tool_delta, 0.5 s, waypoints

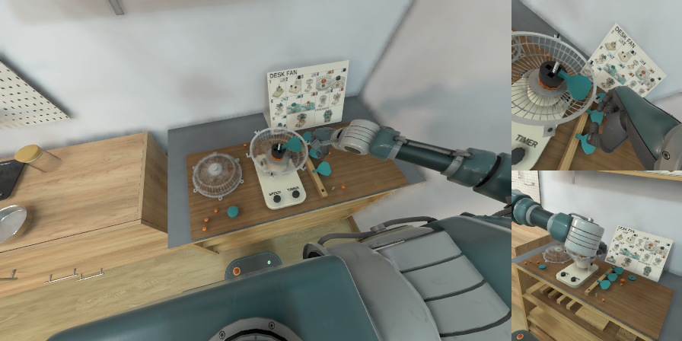R 228 533 389, 1 100 0, -21 0 98, 12, tips 18 28 106, 18 66 107, 6 43 74, -10 40 66, -21 39 60. Base. Head -14 60. Camera 726, 0 87 49, 100 0 0

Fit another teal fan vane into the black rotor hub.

R456486630500499496500t500501500m500500499r500500500l500500500 B500500500
